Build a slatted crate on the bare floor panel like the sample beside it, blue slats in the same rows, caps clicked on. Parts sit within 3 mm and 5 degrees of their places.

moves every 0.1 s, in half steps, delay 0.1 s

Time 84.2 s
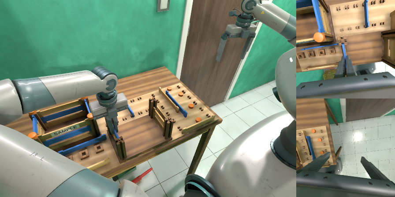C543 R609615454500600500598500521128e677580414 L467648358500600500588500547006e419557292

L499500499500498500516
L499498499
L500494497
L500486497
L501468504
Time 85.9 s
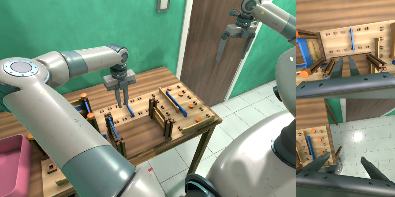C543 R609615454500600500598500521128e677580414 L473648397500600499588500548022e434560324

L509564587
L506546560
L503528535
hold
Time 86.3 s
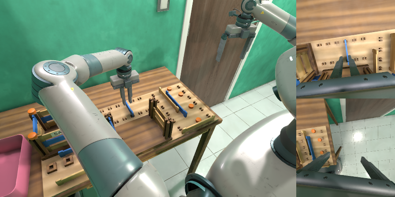C543 R609615454500600500598500521128e677580414 L475659412500600499588500548022e443569337

hold
hold
hold
L500508497
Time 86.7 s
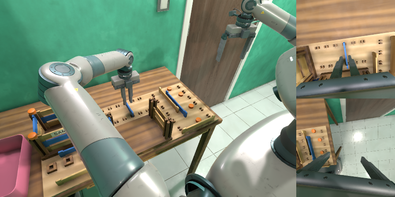C543 R609615454500600500598500521128e677580414 L475661415500600500588500548022e444571338

L501520499
L501542499
L501558499
L500558500
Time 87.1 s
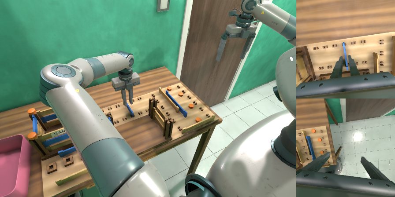C543 R609615454500600500598500521128e677580414 L475665415500600500588500548022e444573339

L499548499
L500530497
hold
L500506497
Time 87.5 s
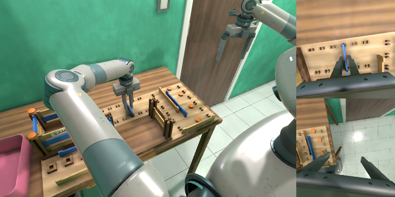C543 R609615454500600500598500521128e677580414 L475672415500600500588500548022e444578340

hold
hold
L499498499501502499478
hold
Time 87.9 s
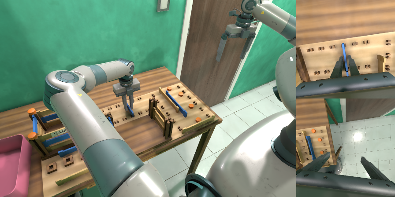C543 R609615454500600500598500521128e677580414 L475673415500600500588500548019e444579340

hold
L500498497
L500496497
L500492497
L502474496e506484503
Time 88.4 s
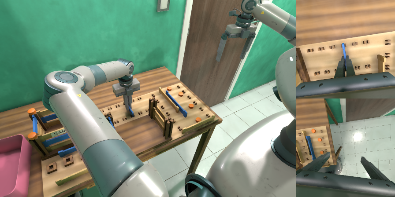C543 R609615454500600500598500521128e677580414 L475673415500600500588499547006e444579340

L506450492e506468500
L518424484
L536402472
L555390457
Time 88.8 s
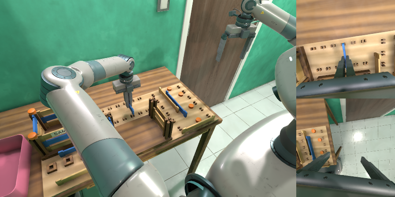C543 R609615454500600500598500521128e677580414 L477665414500600501588499547006e444574339

L570386446e508422482
L582388438e513418482
L589390434e519416482
L593398430
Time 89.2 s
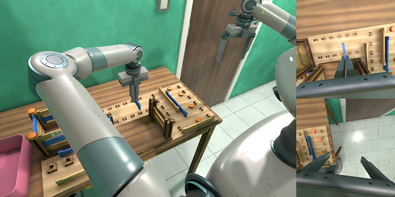C543 R609615454500600500598500521128e677580414 L487648406500600501588500547006e444562335

L601408426
L604428421
L608448419e535444500
L601474423e535458506
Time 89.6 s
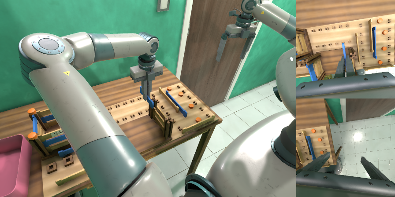C543 R609615454500600500598500521128e677580414 L502635395500600501588500547006e447550332

L587494435e532472511
L563508453e522490515
L538512470e514498512
Le507504510
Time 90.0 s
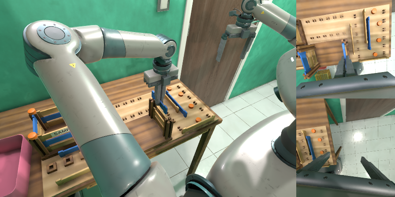C543 R610615454500600500598500521128e677580414 L515633386500600501588500547006e451544332

L507506490500500500500
hold
hold
L500498497
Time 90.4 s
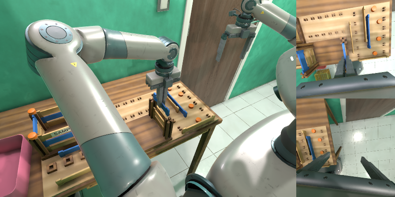C543 R609615454500600500598500521128e677580414 L517634384500600500588500547006e452544333

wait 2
L499502499500498500500
L497506500
L497512500
L497516500
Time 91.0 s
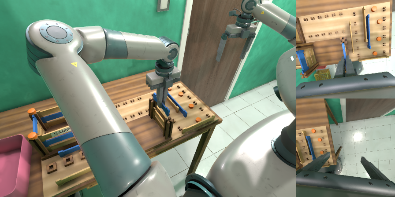C543 R609615454500600500598500521128e677580414 L517635385500600500588500548006e452544333

L499520499
L500524497
L500534497
L500542497
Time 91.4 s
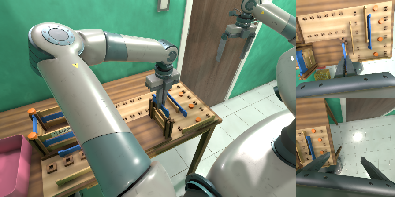C543 R609615454500600500598500521128e677580414 L516638385500600500588500548006e452546334

L499548496
L499548496
L499536496
hold
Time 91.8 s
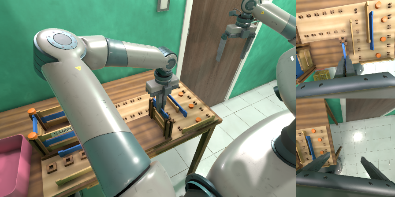C543 R609615454500600500598500521128e677580414 L516645385500600500588500548006e452550336

hold
L500502497
hold
hold
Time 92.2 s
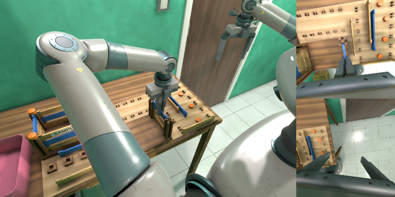C543 R609615454500600500598500521128e677580414 L516648385500600500588500548006e452551337

L499498499500500500516
hold
L500494497
L500486497
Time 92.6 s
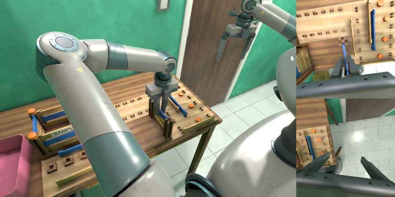C543 R609615454500600500598500521128e677580414 L516648385500600500588500548022e452551337

L498466504
L497446517
L494434544e518478502
L490436575
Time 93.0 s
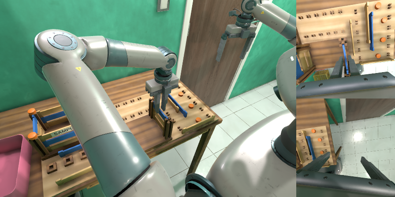C543 R609615454500600500598500521128e677580414 L516643386500600500588500548022e452550336

L489452606
L487476627
L487508627
L487540613e550558563
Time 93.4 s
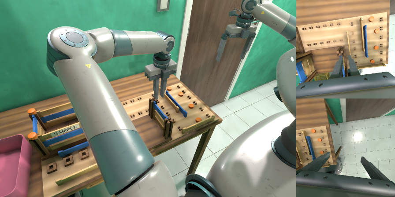C543 R609615454500600500598500521128e677580414 L515636403500600499588500548022e457550340

L490578583e537570555
L492606553e525574545
L495616527e513574534
L497608511e506566524
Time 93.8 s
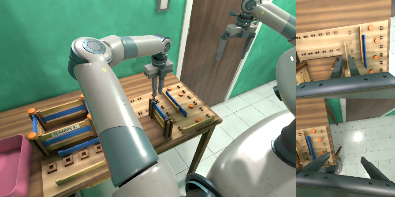C543 R609615454500600500598500521128e677580414 L514647416500600499588500548022e463559349

L499580501e504546516
L499550499e502534511
hold
L500508497
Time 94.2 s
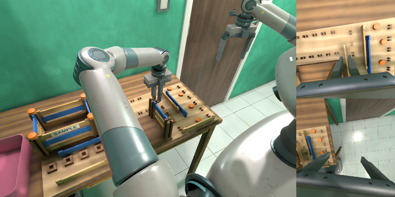C543 R609615454500600500598500521128e677580414 L513660417500600500588500548022e464567352

hold
hold
hold
L500508497
L500520497500502500500
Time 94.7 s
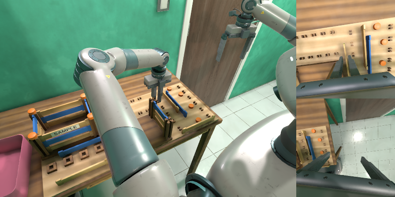C543 R609615454500600500598500521128e677580414 L513661417500600500588500548022e464568352

L500542497
L501558499
L501558499
L500546497
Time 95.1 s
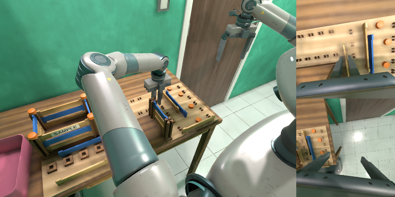C543 R609615454500600500598500521128e677580414 L514667417500600500588500547022e464571353

L499528499
hold
L500506497
hold
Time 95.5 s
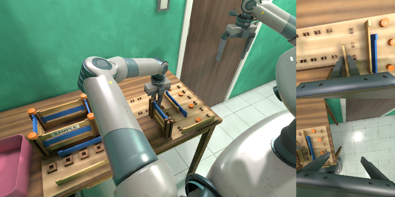C543 R609615454500600500598500521128e677580414 L514672417500600500588500547022e464576354

L500500497500500500478
hold
hold
hold
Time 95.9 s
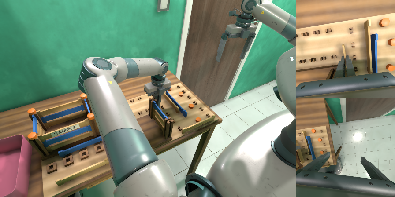C543 R609615454500600500598500521128e677580414 L514673417500600500588500547006e464576354

hold
L500492497e503496500
L500484497e504486499
L500458497
L500430497
L499396499
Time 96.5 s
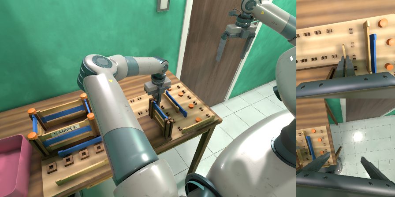C543 R609615454500600500598500521128e677580414 L514670417500600500588500547006e465574354

L499370496
L499356490500506500500e500424476
L499354479500512500500e498420472
L498368466500524500500e491428467
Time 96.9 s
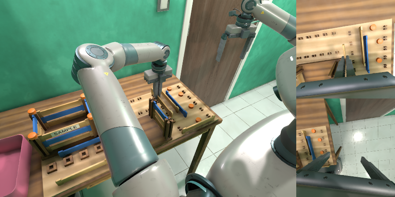C543 R609615454500600500598500521128e677580414 L513651417500600500589500546006e464564351

L499388452500534500500e480442464
L497420440500544500500e472460464
L497448435500550500500e467474465
L496472430499554499500e464488467
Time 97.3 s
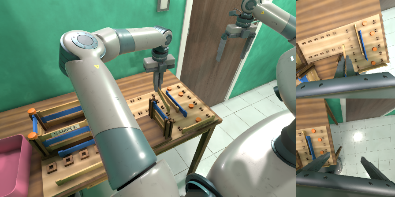C543 R609615454500600500598500521128e677580414 L513634410500600501596500529006e461553345

L497486429499554499500
L499492428497554500500
L499496428500554500500
L496496428500554500500
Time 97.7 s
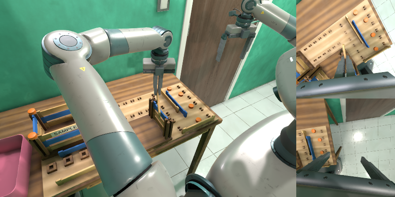C543 R609615454500600500598500521128e677580414 L513632400500600500600500500006e454551339

L497496429500556500500
L496496428499556501500
L497498429499556501500e470504473
L497496429497554500500e469502472
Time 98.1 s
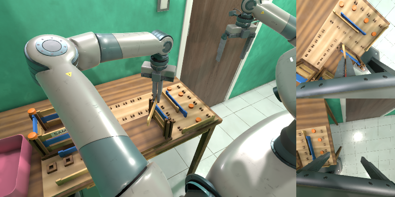C543 R609615454500600500598500521128e677580414 L512631389500600501596500471006e448552334

L499496428499554499500
L497496426499554499500
L497498426500554500500
L497496429500554500500
